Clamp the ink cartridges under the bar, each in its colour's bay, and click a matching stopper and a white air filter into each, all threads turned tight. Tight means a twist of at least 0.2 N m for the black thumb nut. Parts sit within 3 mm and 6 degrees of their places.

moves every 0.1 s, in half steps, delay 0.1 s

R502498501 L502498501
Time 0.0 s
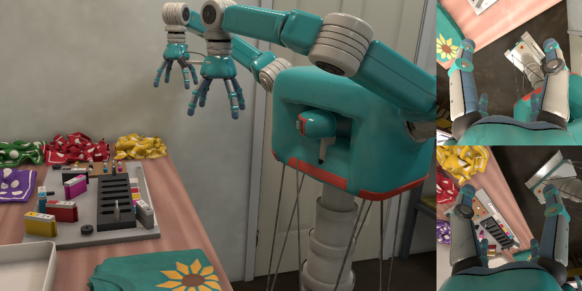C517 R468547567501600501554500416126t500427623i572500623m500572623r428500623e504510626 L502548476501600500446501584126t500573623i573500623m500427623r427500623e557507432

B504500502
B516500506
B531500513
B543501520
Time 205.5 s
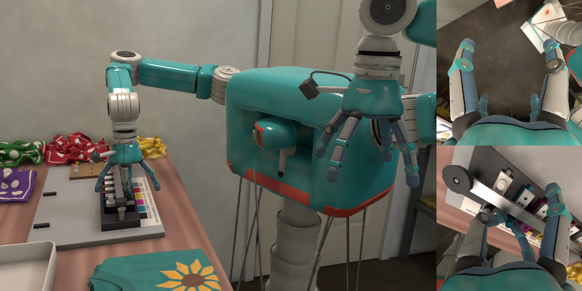C517 R444603479500600500490500600012t500487622i575500622m500512621r425500622e431534548 L556547381501600500437501577126t500573623i573500623m500427623r427500623e622514366

Rm500501500
hold
Rt500499501i507500496m500502501r492500496
Rt500498501i510500495m500503501r489500495
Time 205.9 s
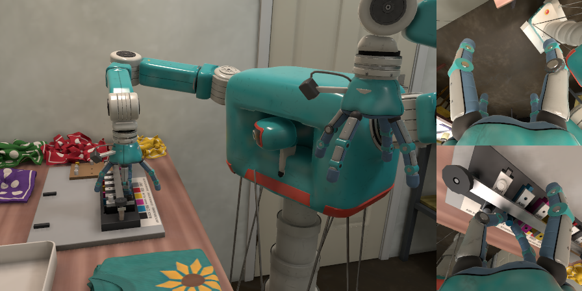C517 R444603479500600500490500600013t500486621i576500621m500513621r424500621e431534548 L556547381501600500437501577126t500573623i573500623m500427623r427500623e622514366

R500490500t500498501i514500492m500503501r485500492
R500484500499500502500t500498501r490500494
R499482502i508500494r492500494
R500482503i507500495m500501501r495500496
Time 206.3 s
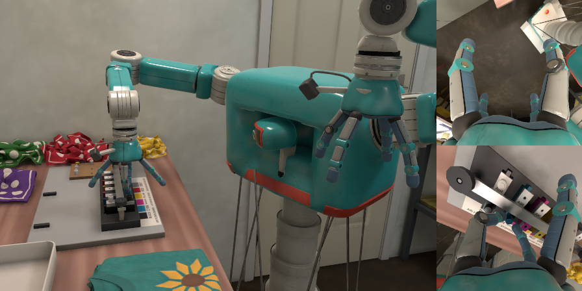C517 R444601479499600500490500600018t500484623i590500614m500516622r409500613e431533548 L556547381501600500437501577126t500573623i573500623m500427623r427500623e622514366

R502488501r496500496
Rt500499500i503500497
hold
Rr498500498
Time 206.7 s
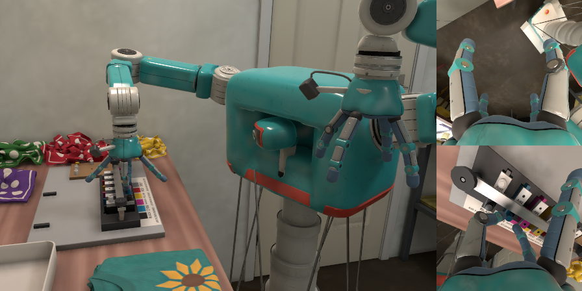C517 R444599479499600500490500600020t500483623i595500610m500517623r407500611e432532548 L556547381501600500437501577126t500573623i573500623m500427623r427500623e622514366

Rt500504500m500495500
hold
R500498500t500505500m500494500
Rt500505500m500494499
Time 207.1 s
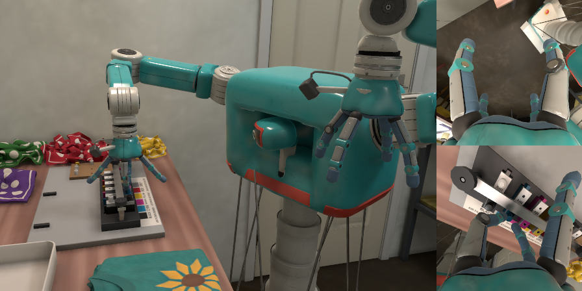C517 R444599479499600500490500600013t500486623i592500612m500513624r407500612e432532548 L556547381501600500437501577126t500573623i573500623m500427623r427500623e622514366

Rt500505500m500494499
Rt500505500m500494500
Rt500505500
Rt500505500m500495500
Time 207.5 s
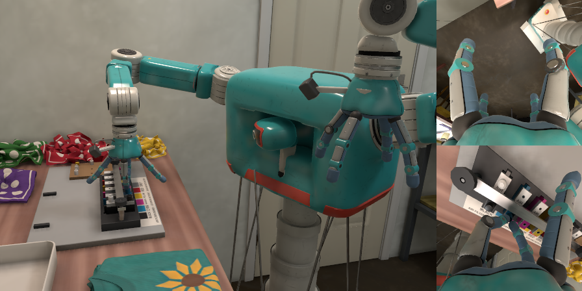C517 R444599479499600500490500600001t500492623i592500612m500507623r407500611e432532548 L556547381501600500437501577126t500573623i573500623m500427623r427500623e622514366

R502500501t500503498m500495497
Rt500513492i502500498m500480487r499500499
Rt500517489i498500502m500475482r503500502
Rt500510495i493500505m500485491r508500506
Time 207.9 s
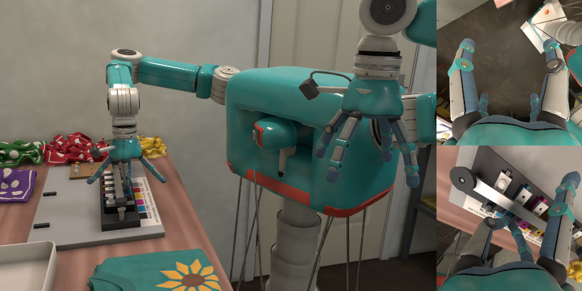C517 R444600479499600500490500600000t500496622i592500612m500504623r408500612e432532548 L556547381501600500437501577126t500573623i573500623m500427623r427500623e622514366

Rt500502499i493500505m500495498r507500505
Ri498500502m500495497r501500501
R500502500t500502498i499500500m500495497r496500497
R500506500502500501500i502500498m500495497r494500496
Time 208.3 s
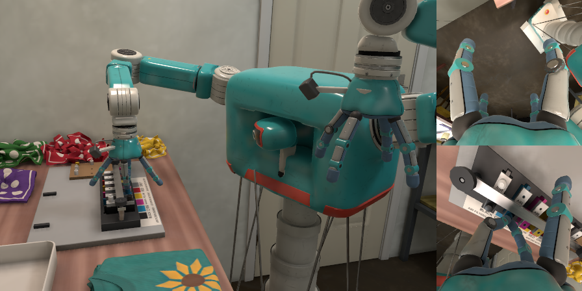C517 R444600479499600500490500600000t500495623i587500616m500504623r416500618e432532548 L556547381501600500437501577126t500573623i573500623m500427623r427500623e622514366

R500510503i504500497r495500496
R500514503t500503498m500497498
R500520503501502498500t500509495m500490494r496500497
R499526504t500520486m500475480r496500497
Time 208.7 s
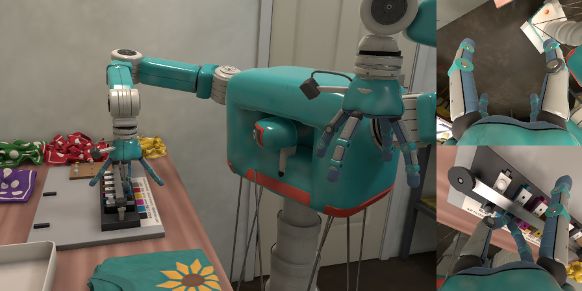C517 R444600479499600500490500600000t500494623i587500616m500503621r413500616e431533548 L556547381501600500437501577126t500573623i573500623m500427623r427500623e622514366

R499530504502500497500t500529475i501500499m500465463r498500499
R501532508t500529475i499500501m500465462r501500501
R500532507504500498500i498500501r503500502
Ri498500501m500464463r503500502
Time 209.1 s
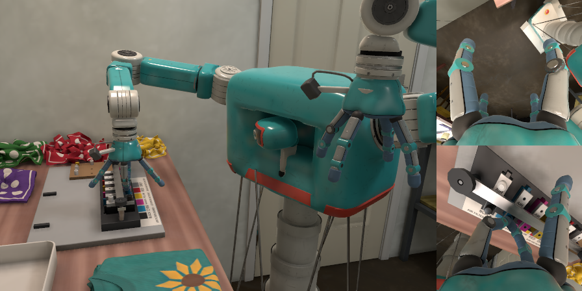C517 R444601478499600499490500600000t500496621i587500616m500502620r412500615e431533548 L556547381501600500437501577126t500573623i573500623m500427623r427500623e622514366

hold
Ri496500502r501500500
R501526508i495500503
R501508506503500500500i495500503e500496500
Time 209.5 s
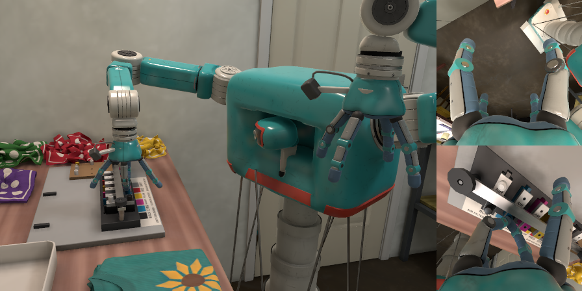C517 R444601478499600500490500600000t500496621i583500618m500502620r418500619e431533548 L556547381501600500437501577126t500573623i573500623m500427623r427500623e622514366

R502488504i495500502e502484501
R503484502500500500500i497500501
Rt500530475i498500501m500465462
Rt500530474i497500501
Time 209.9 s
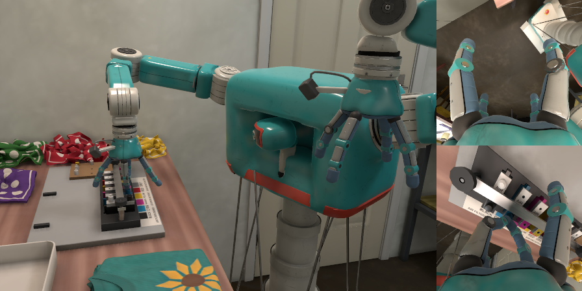C517 R444599479499600500490500600000t500494622i578500621m500500620r420500620e432531548 L556547381501600500437501577126t500573623i573500623m500427623r427500623e622514366

hold
R500496500t500530474i498500501m500466463
R499482502t500522483i505500498m500475476r494500496
R495470507t500504495i514500492m500496495r489500492
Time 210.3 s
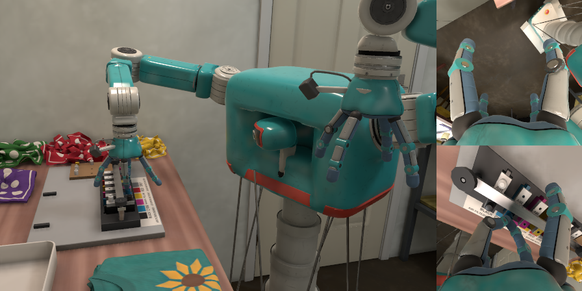C517 R444599479499600500490500600000t500494623i576500622m500500620r420500620e432531548 L556547381501600500437501577126t500573623i573500623m500427623r427500623e622514366

R472472529t500490500i516500490m500515502r484500488
R448482556t500488501i514500491m500517503
R430490575500498500500i509500493
R426494580i506500495r497500497
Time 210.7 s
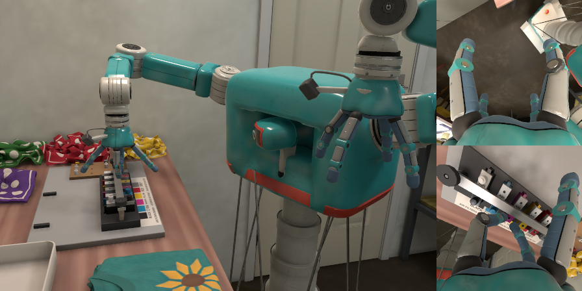C517 R436594487499600500490500599015t500485623i592500612m500513622r406500611e433529555 L556547381501600500437501577126t500573623i573500623m500427623r427500623e622514366

R423498580500496500500t500499500i503500497r499500499
R423498580m500501500
R422498582502496501500t500501500m500499500r499500499
R422498582502496501500m500499500
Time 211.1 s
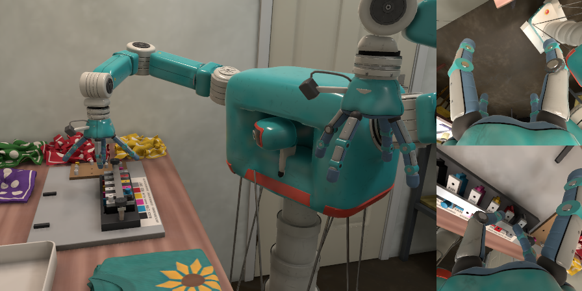C517 R420594504500600500488500599022t500482623i596500609m500518623r404500609e438528571 L556547381501600500437501577126t500573623i573500623m500427623r427500623e622514366

R423498580500496500500e521492537
R422498579500496500500e518490527
R426506577
R432520572502496501500
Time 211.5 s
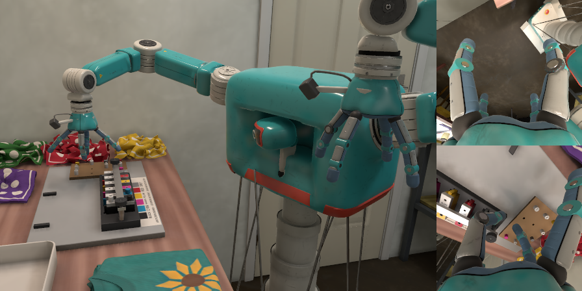C517 R403594522500600500485500599021t500483623i596500608m500517623r404500608e443527579 L556547381501600500437501577126t500573623i573500623m500427623r427500623e622514366

R447536553
R466548535
R484548518499498502500
R495538507
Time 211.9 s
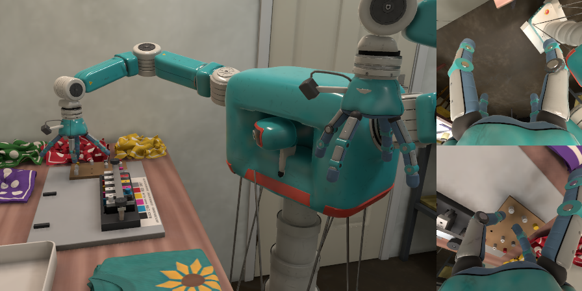C517 R393603532500600501483499599020t500483623i596500608m500517623r404500608e443529580 L556547381501600500437501577126t500573623i573500623m500427623r427500623e622514366

R499518502
R500504500
hold
hold
R503506500
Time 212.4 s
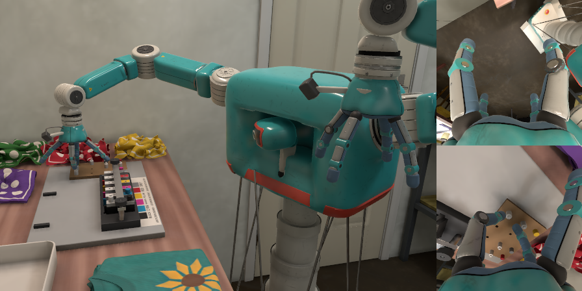C517 R392607533500600501482499598020t500483623i596500608m500517623r404500608e442531580 L556547381501600500437501577126t500573623i573500623m500427623r427500623e622514366

R501516498
R501520498
R500518500
R502510501500502500500
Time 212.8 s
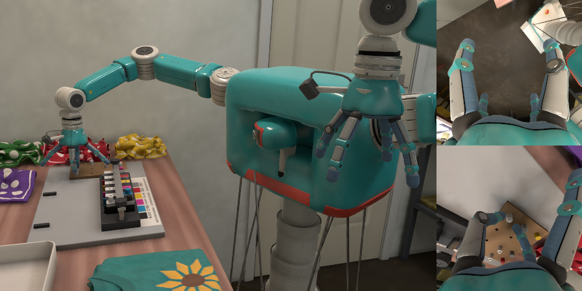C517 R393610533500600500482499598020t500483623i596500608m500517623r404500608e442532580 L556547381501600500437501577126t500573623i573500623m500427623r427500623e622514366

R502502501
hold
hold
R499498502500496500500t500505500m500495500
R499498502500492500500
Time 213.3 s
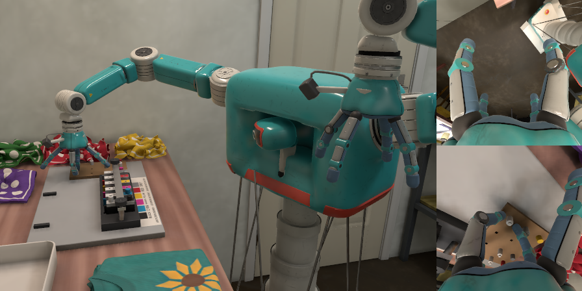C517 R393612533500600501483499599020t500483623i596500608m500517623r404500608e441533579 L556547381501600500437501577126t500573623i573500623m500427623r427500623e622514366

Rt500506500m500495500
Rt500506500m500494500
Rt500506500m500494500
Rt500504497i500500501m500493496
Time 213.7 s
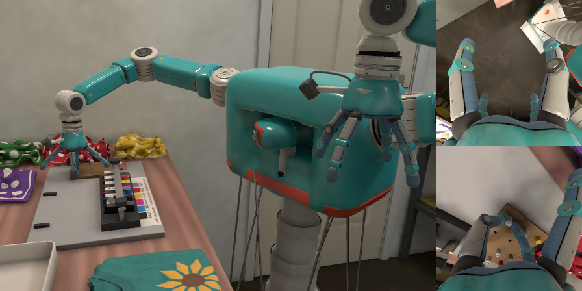C517 R392612533500600501480499598010t500489624i596500608m500512624r404500608e441533579 L556547381501600500437501577126t500573623i573500623m500427623r427500623e622514366

Rt500512491i498500502m500481487r504500503
R502498501t500520485i495500504m500471477r505500504
R502494501t500521485i495500504m500471477r505500504
R502478501t500518488i495500504m500475481r505500504
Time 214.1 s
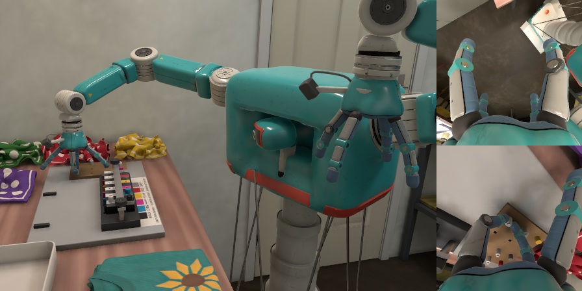C517 R392612533500600501480499598006t500490623i594500610m500510623r407500611e441533579 L556547381501600500437501577126t500573623i573500623m500427623r427500623e622514366

R501458498t500512493i495500504m500483489r505500504
R506432492t500509495i495500504m500487492r506500504
R516420482i494500504r506500504
R537436451i494500504m500486492r506500504
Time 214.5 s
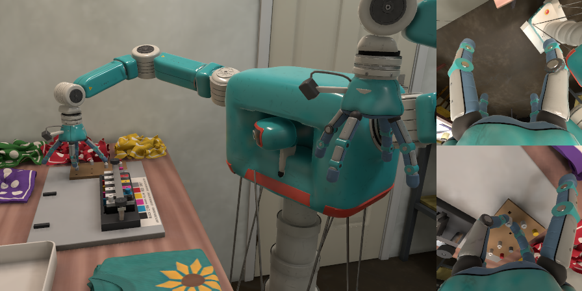C517 R393604532500600501480499598006t500490623i588500615m500510623r412500615e442531580 L556547381501600500437501577126t500573623i573500623m500427623r427500623e622514366

R560466422i494500503r506500503
R572484406i494500503r506500503
R574494403i494500503r506500503e478498458
R576498400i495500503r505500502e475496445
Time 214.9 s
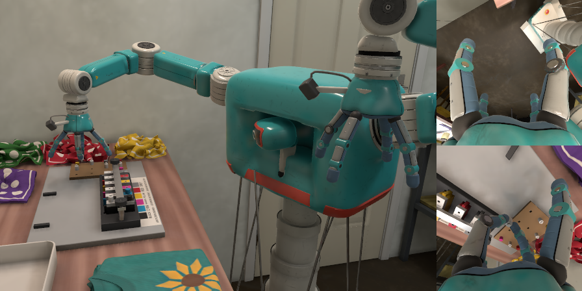C517 R403595517500600501480499598007t500490623i581500619m500511623r420500619e441528577 L556547381501600500437501577126t500573623i573500623m500427623r427500623e622514366

R575498401
R574498403
R574498403
R573498404
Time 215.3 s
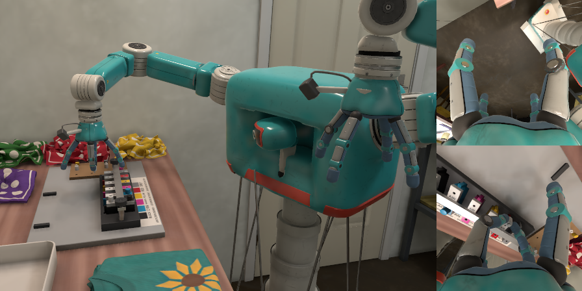C517 R419595495499600501480499598007t500490623i577500622m500511623r425500622e435529564 L556547381501600500437501577126t500573623i573500623m500427623r427500623e622514366

R568502411
R547514438
R525524469
R510518490
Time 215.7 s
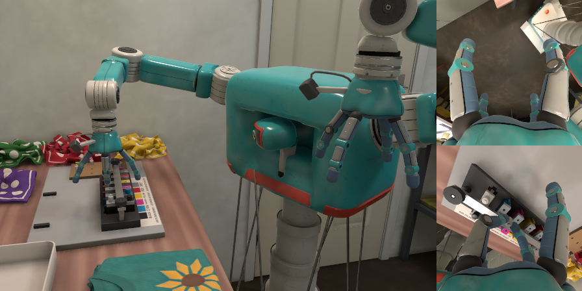C517 R432596477499600501480499598007t500490623i576500622m500511623r425500622e432531548 L556547381501600500437501577126t500573623i573500623m500427623r427500623e622514366

hold
hold
hold
hold
R499502502
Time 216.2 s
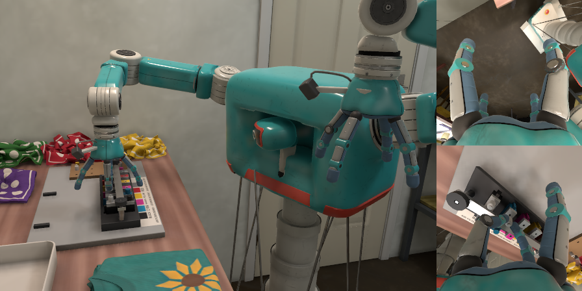C517 R434599475499600500480500598007t500490623i576500622m500511623r425500622e431533546 L556547381501600500437501577126t500573623i573500623m500427623r427500623e622514366

R497508500
R499512502500500497500
R500510500
R502506501500500500500
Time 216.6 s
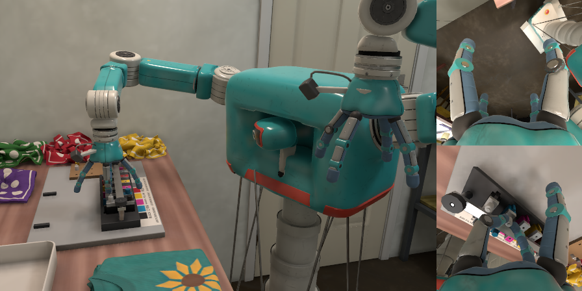C517 R433601475500600500480500598007t500490623i576500622m500511623r425500622e431534546 L556547381501600500437501577126t500573623i573500623m500427623r427500623e622514366

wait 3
Rt500505497m500492496
Rt500499500m500499500
Rt500499500m500502500
R500498500t500498500m500503500
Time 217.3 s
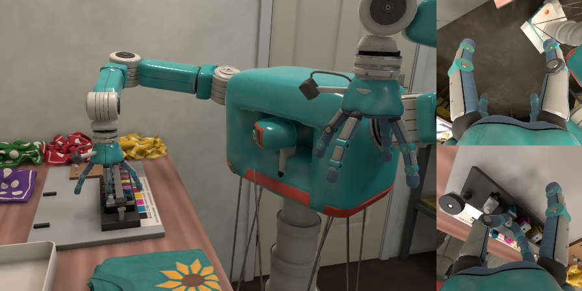C517 R433602475500600500480500598008t500489623i576500622m500511623r425500622e431534546 L556547381501600500437501577126t500573623i573500623m500427623r427500623e622514366

Rt500497500m500504500
Rt500495500i506500497m500505500r494500497
Ri512500493r487500493
Ri514500491r487500493
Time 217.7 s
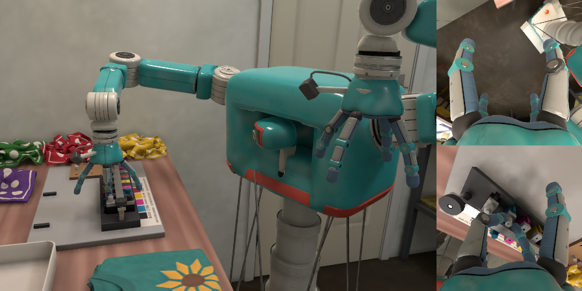C517 R433602475500600500480500598016t500486623i577500621m500515623r424500621e431534546 L556547381501600500437501577126t500573623i573500623m500427623r427500623e622514366

Ri513500491r487500492
Rt500499500i509500493r490500493
Ri506500495
Rr496500497
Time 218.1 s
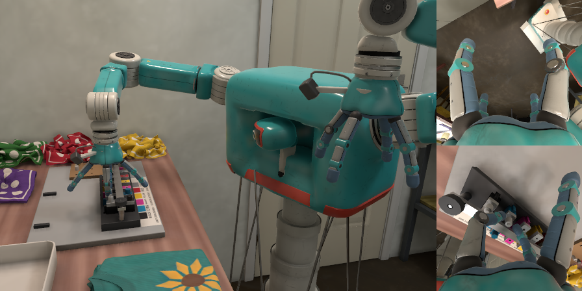C517 R433602475500600500480500598021t500483623i593500612m500517623r408500612e431534546 L556547381501600500437501577126t500573623i573500623m500427623r427500623e622514366

R502492501
R502484501r499500499
R502480501i501500499
R503478502
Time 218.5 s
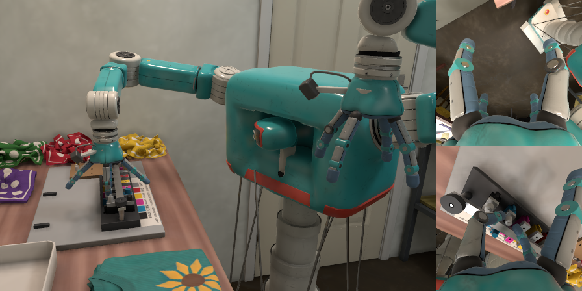C517 R433601475500600500480500598022t500483623i595500609m500518623r404500609e431534546 L556547381501600500437501577126t500573623i573500623m500427623r427500623e622514366

R503482502r498500498
hold
R500496500
hold
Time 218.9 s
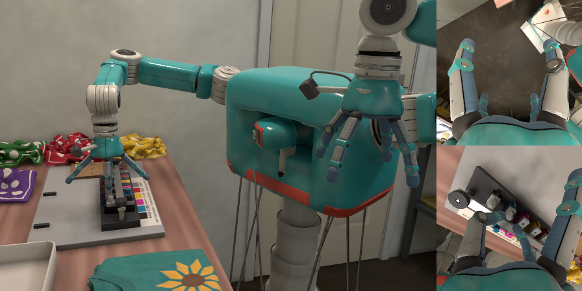C517 R433598475500600500480500598022t500483623i596500608m500518623r405500610e431532546 L556547381501600500437501577126t500573623i573500623m500427623r427500623e622514366

hold
Rt500505500m500495500r498500498
R500498500502500501500
Rt500505500m500495500
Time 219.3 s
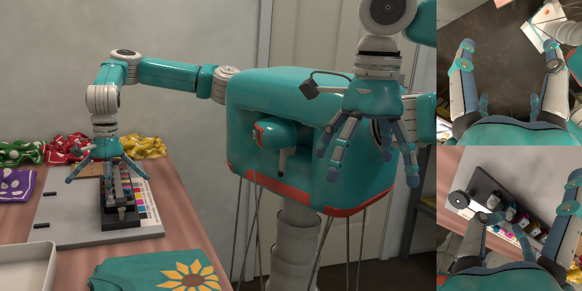C517 R433598475500600500480500598017t500485623i596500608m500516623r405500610e431532546 L556547381501600500437501577126t500573623i573500623m500427623r427500623e622514366

Rt500505500m500495500
Rt500505500m500495500r498500498
Rt500505500m500495500
R502498501t500505500m500494500
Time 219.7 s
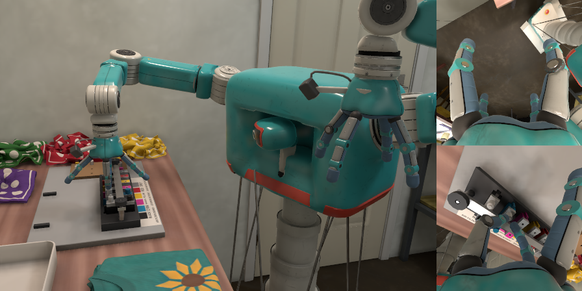C517 R433598475500600501480499598005t500491623i596500608m500510624r406500610e431532546 L556547381501600500437501577126t500573623i573500623m500427623r427500623e622514366

R502500501t500505500m500494500
Rt500503498m500495497r498500498
R502502501t500513492i497500503m500480487r500500499
R500504503t500517489i495500504m500475482r504500503
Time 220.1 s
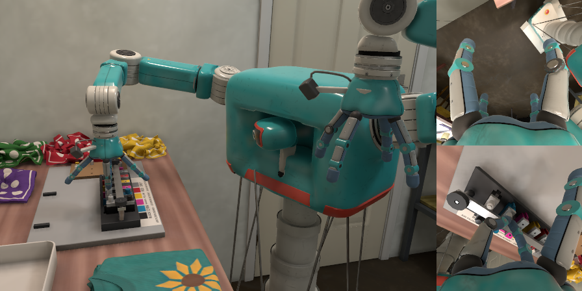C517 R433598475500600501480499598000t500495623i596500608m500505623r406500611e431533546 L556547381501600500437501577126t500573623i573500623m500427623r427500623e622514366

R500506503t500510495i495500504m500485492r508500506
R500508503i495500504m500485491
R500516503501500498500t500521484i495500504m500471475r501500501e500502497
R499522504t500529474i495500504m500462458
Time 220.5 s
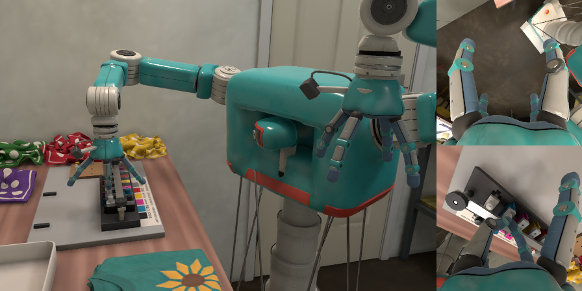C517 R433599475499600501480499598000t500496623i591500613m500504623r416500618e431533546 L556547381501600500437501577126t500573623i573500623m500427623r427500623e622514366

R499528504i494500504r498500499
R498532506504502498500i494500504
R498536506i494500503m500462459r501500500
R498536506i495500503
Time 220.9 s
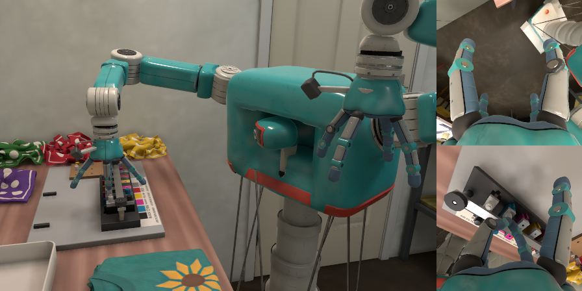C517 R433599476500600501481499598000t500497622i584500618m500504622r415500617e431532546 L556547382501600500437501577126t500573623i573500623m500427623r427500623e622514366

Ri496500502r502500501
Ri496500502r505500503
hold
R498532506i497500501
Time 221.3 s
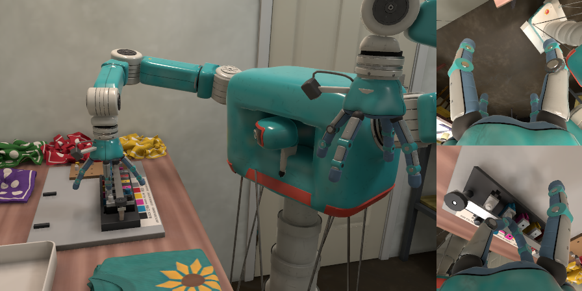C517 R433599476499600501481499598000t500497622i579500621m500504622r418500619e431533546 L556547382501600500437500577126t500573623i573500623m500427623r427500623e622514366

R500512503501500498500i497500501
R500492500500500500500
R501488498
R503488500
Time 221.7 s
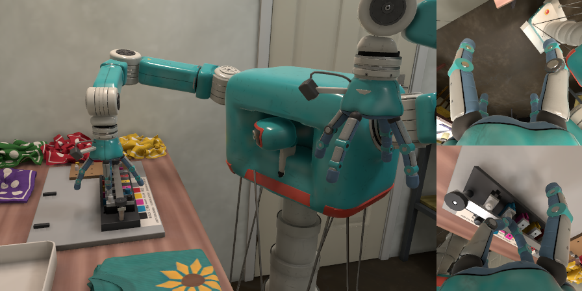C517 R433599475500600501481499598000t500498622i575500622m500504622r421500621e431532546 L555547381501600500437501577126t500573623i573500623m500427623r427500623e622514366

Rm500462459
Rm500462458
R499494502m500462459
R499480504t500519484i506500498m500471473r496500497
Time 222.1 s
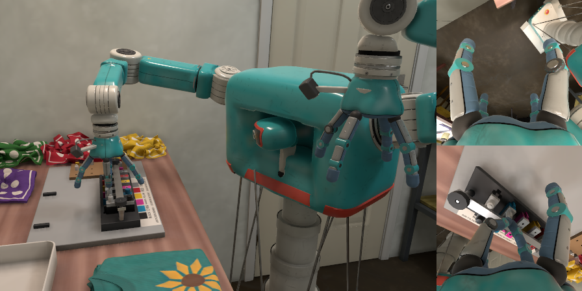C517 R433598475500600501481499598000t500498622i575500622m500504622r421500621e431532546 L556547381501600500437501577126t500573623i573500623m500427623r427500623e622514366

R500468514t500501496i512500494m500492492r488500492
R495472548500496500500t500487501i515500491m500511500r487500491
R489482588500492500500t500486501i512500492m500514501r489500492
R486492613500488500500t500490502i508500494m500512503r492500494
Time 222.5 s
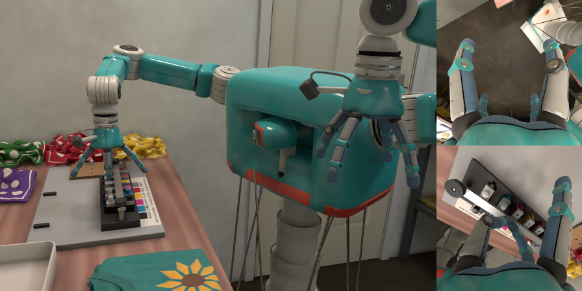C517 R432593482500600501479499598003t500490622i588500615m500507621r410500614e432529551 L556547381501600500437501577126t500573623i573500623m500427623r427500623e622514366

R486496617500484500500i506500495m500507502
R486498617500482500500i504500496
R486498617500482500500
R485498622500482500500i502500498
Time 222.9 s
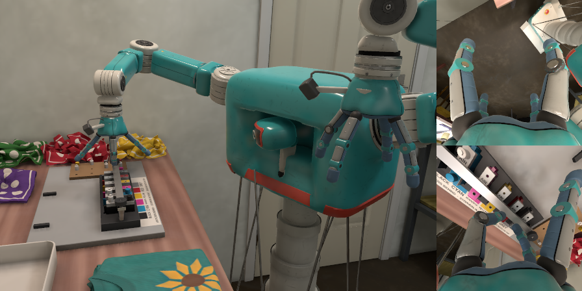C517 R429592507500600500467499595020t500483623i594500610m500517623r404500609e440526574 L556547381501600500437501577126t500573623i573500623m500427623r427500623e622514366

R484500619500482500500i502500498
R485510614500484500500i502500498
R488522604501484498500
R491542579503486500500
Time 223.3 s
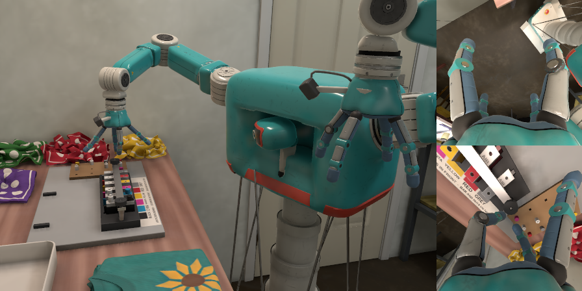C517 R426594533500600500456500590020t500483623i593500612m500517623r404500608e455522594 L556547381501600500437501577126t500573623i573500623m500427623r427500623e622514366

R494554547502490501500i502500498
R497552522
R499542509500498500500i504500496
R500522503
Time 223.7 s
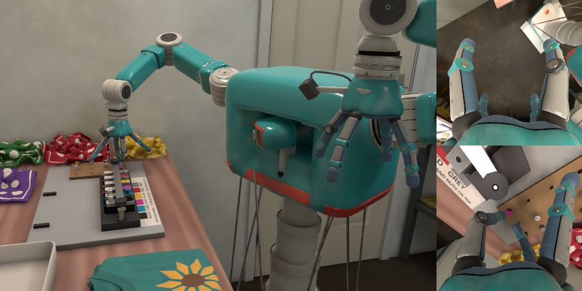C517 R425605542500600501450499587020t500483623i592500613m500517623r404500608e460521598 L556547381501600500437501577126t500573623i573500623m500427623r427500623e622514366

R502506501
hold
hold
R500508500
R500516500
